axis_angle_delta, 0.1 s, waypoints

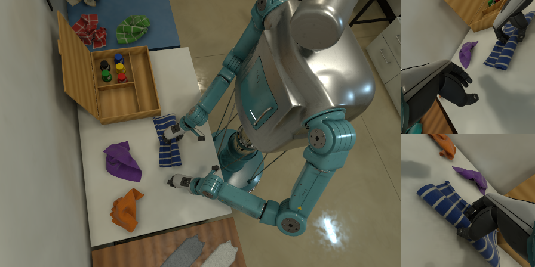R 403 -32 18, 0 0 -100, 100 2 0, 21, tips 16 22 125, 21 61 125, 4 55 127. L 413 194 93, 0 0 -100, -87 49 0, 30, tips 15 -24 124, 21 -70 125, 4 -70 125. Base. Camera 531 404 1275, -20 -33 -92, -96 23 12

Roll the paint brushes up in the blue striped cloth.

right position: 0.0 0.0 -0.1; rotation: 0.04 0.84 -0.54 0.1; gripper: 0.0; thumb: 0.0 1.6 -0.4; index: -0.1 -0.7 -0.2; middle: 0.0 -0.6 -0.3
left position: 0.0 0.0 0.0; gripper: 3.1; thumb: 0.0 0.0 0.0; index: 0.0 0.0 0.0; middle: 0.0 0.0 0.0
base: 0.0 0.0 0.0
